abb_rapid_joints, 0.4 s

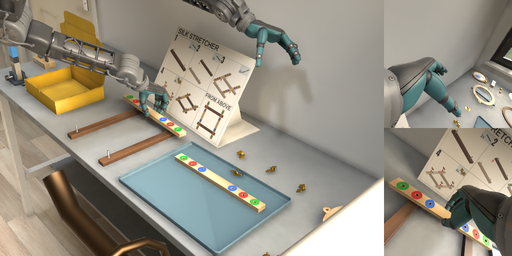R joints -38 3 -53 88 2 -38 -50, -42 143 848, -5 0 -100, -3 100 0, 23, tips 15 27 124, 21 65 126, 4 65 125, -12 64 122. L joints -53 12 7 141 -21 -36 99, 338 320 1104, 65 -32 -69, -49 -87 -5, 96, tips 15 12 123, 21 -106 124, 4 -106 125, -13 -107 122. Torso joints 689. Base. Camera 1094 -665 1599, -65 57 -51, 66 75 0
T_ROB_R: MoveAbsJ [-37.8,2.9,-53.4,88.2,2.1,-37.5,-50.3], vmax, fine, tool0;
T_ROB_R: g_MoveTo 22.6;
T_ROB_R: Set_thumb [14.9,27.5,124.2];
T_ROB_R: Set_index [20.6,65.1,125.6];
T_ROB_R: Set_middle [3.9,65.2,124.8];
T_ROB_R: Set_ring [-12.2,64.4,121.9];
T_ROB_L: MoveAbsJ [-53.4,11.7,7.2,140.7,-21.1,-36.2,98.8], vmax, fine, tool0;
T_ROB_L: g_MoveTo 96.0;
T_ROB_L: Set_thumb [15.0,12.0,123.1];
T_ROB_L: Set_index [21.1,-105.6,124.2];
T_ROB_L: Set_middle [4.0,-106.2,125.3];
T_ROB_L: Set_ring [-12.6,-106.9,121.5];
Set_torso [688.9];
Set_base [0.0,0.0,0.0];

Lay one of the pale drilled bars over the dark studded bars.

T_ROB_R: MoveAbsJ [-37.3,2.5,-53.4,85.8,1.1,-34.8,-50.3], vmax, fine, tool0;
T_ROB_R: g_MoveTo 8.1;
T_ROB_R: Set_thumb [14.6,49.6,117.2];
T_ROB_R: Set_index [20.1,51.6,121.4];
T_ROB_R: Set_middle [4.4,60.1,122.9];
T_ROB_R: Set_ring [-11.8,60.7,120.8];
